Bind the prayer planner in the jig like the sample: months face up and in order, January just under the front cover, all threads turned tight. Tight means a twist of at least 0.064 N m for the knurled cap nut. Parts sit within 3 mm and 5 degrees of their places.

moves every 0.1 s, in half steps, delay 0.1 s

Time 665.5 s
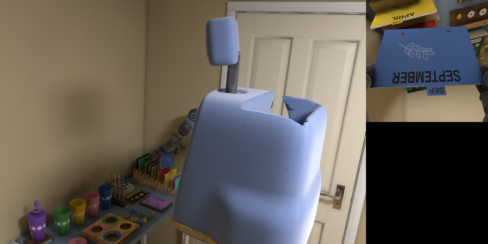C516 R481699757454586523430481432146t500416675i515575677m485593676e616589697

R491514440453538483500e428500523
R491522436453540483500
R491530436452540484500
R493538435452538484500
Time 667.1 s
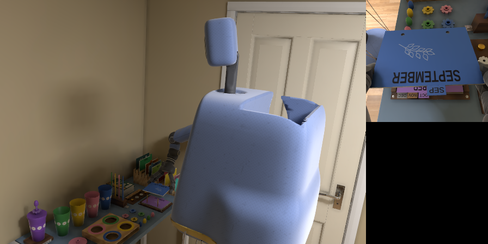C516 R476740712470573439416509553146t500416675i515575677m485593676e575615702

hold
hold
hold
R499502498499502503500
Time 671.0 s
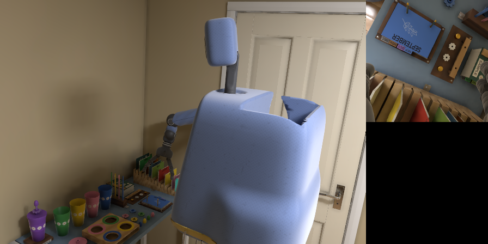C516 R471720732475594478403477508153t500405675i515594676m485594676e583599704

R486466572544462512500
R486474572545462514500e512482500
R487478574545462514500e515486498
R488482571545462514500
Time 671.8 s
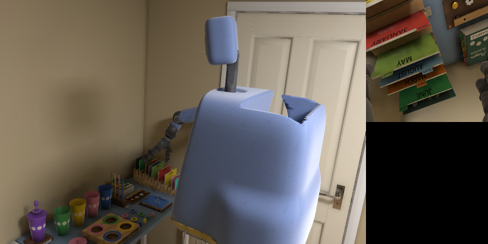C516 R465712766458589520426480436153t500405675i515594676m485594676e591593703

R498514545541464516500
R498520533532476512500
R497524523518486508500
R498518508509494504500
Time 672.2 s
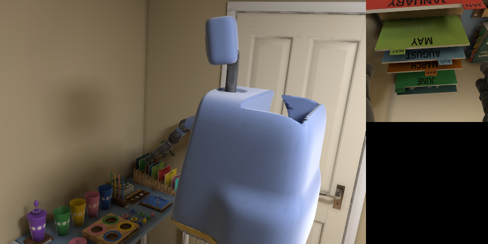C516 R463716776446578531444494418153t500405675i515594676m485594676e596596702

R499506498
hold
hold
R496514500499500503500
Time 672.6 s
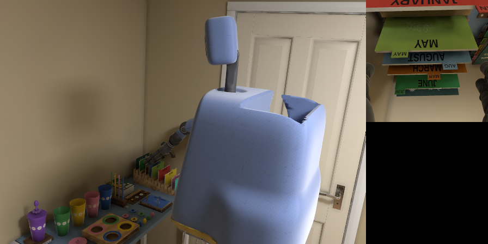C516 R463718777445577532445495417153t500405675i515594676m485593676e595598702

R489532504
R487536505
R490530503
R496522500
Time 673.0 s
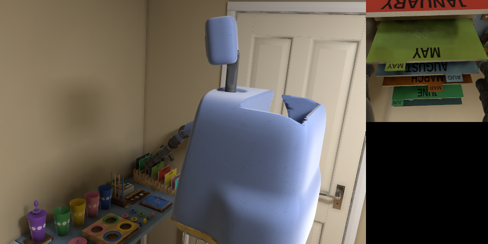C516 R460725778444576531445494417153t500405675i515594676m485593676e591601702

R499512498
R501504497
hold
hold
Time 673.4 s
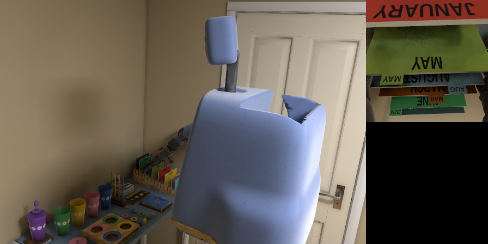C516 R460728779444576532445494417153t500405675i515594676m485593676e589603702

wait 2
Rt500503502i500495501
Rt500499498
Rt500499498i500496500
Rt500501499i500495500
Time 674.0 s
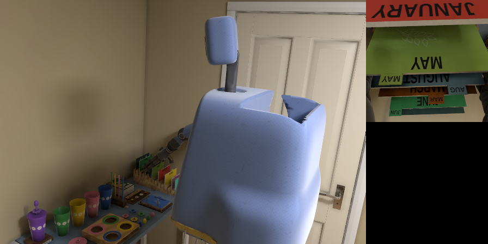C516 R460728779444576532445494417153t500406675i515589677m485593676e589603702

Rt500505501i500494500
Rt500507502i500493501
Rt500507502i500492501
Rt500506501i500492500
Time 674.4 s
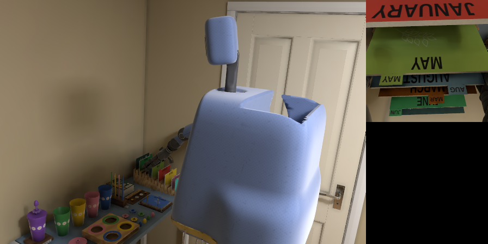C516 R460728779444576532445494417153t500410675i515582678m485593676e589603702

Rt500505501i500493500
Ri500491500
Rt500505501i500487501
Rt500506501i500484502
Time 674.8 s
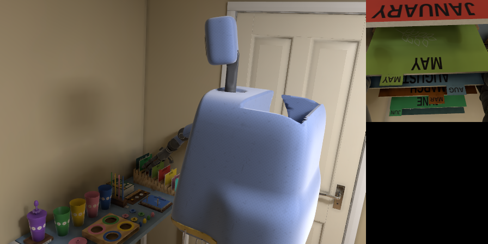C516 R460728779444576532445494417150t500414675i515578677m485593676e589603702

R501492497t500507501i500480502
R502474496t500510502
R502450496t500514504i500480502
R502418499
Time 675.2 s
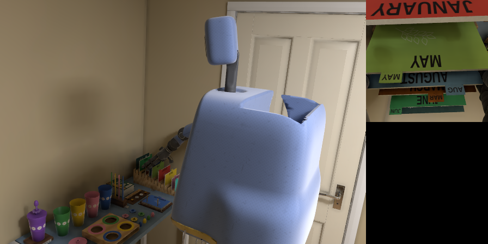C516 R460726778444576532445494417148t500413674i515574677m485593676e590602702

R499392498e522462502
R500376496e525460500
R500372496495502498500e520460498
R501406481480514493500t500506503i500495502e497470502
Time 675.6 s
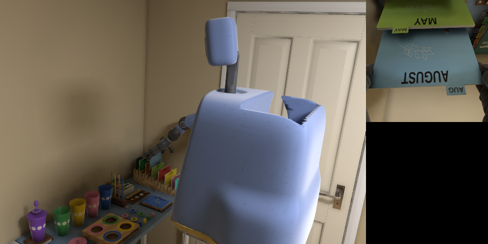C516 R460709778444576532445494417146t500415675i515573677m485593676e597594702

R500446463464528489500t500511504i500493503e465482508
R502482451454536485500t500517505i500489504
R507498443453540483500t500517505i500484504
R513514433453540483500i500480503
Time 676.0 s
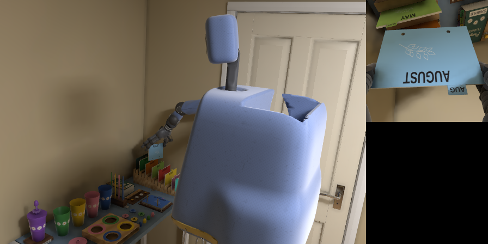C516 R461692772453586523430480431147t500417677i515579677m485593676e594589703

R516520427452540484500t500512502i500480503
R519530420452538484500
R521540415451538482500
R522548414451540482500e455522505
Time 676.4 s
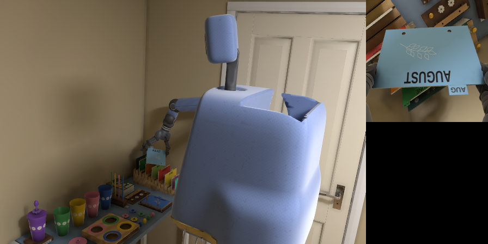C516 R464698756467594503412470464145t500418677i515578677m485593676e587590704

R521554412452540484500e464524502
R522558414452538484500
R522562414450538485500
R522570416450538485500
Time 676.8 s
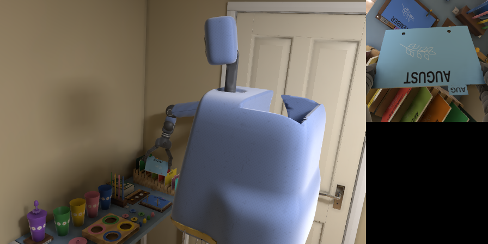C516 R469708740475595481404474498145t500418676i515578677m485593676e582595704

R523572423452538484500
R521572433453540486500
R520574438453538486500
R517574449459532489500
